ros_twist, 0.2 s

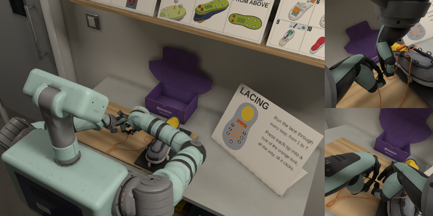R 476 124 110, -17 38 -91, 98 -6 -21, 3, tips 15 28 91, 15 51 92, 6 36 63. L 479 136 110, 20 -41 -89, -97 6 -24, 0, tips 15 -32 90, 16 -44 92, 5 -38 53. Base. Camera -366 -492 1150, 66 37 -65, 49 -87 0

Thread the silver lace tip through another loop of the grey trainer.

right_twist: {linear: {x: -0.001, y: -0.013, z: 0.024}, angular: {x: 0.00, y: 0.00, z: 0.00}}
right_gripper: {position: 0.003}
right_thumb: {thumb_x: 0.000, thumb_y: 0.000, thumb_z: 0.000}
right_index: {index_x: 0.000, index_y: 0.000, index_z: 0.000}
right_middle: {middle_x: 0.000, middle_y: 0.000, middle_z: 0.000}
left_twist: {linear: {x: 0.000, y: 0.000, z: 0.000}, angular: {x: 0.00, y: 0.00, z: 0.00}}
left_gripper: {position: 0.000}
left_thumb: {thumb_x: 0.000, thumb_y: 0.000, thumb_z: 0.000}
left_index: {index_x: 0.000, index_y: 0.000, index_z: 0.000}
left_middle: {middle_x: 0.000, middle_y: 0.000, middle_z: 0.000}
cmd_vel: {linear: {x: 0.000, y: 0.000}, angular: {z: 0.00}}
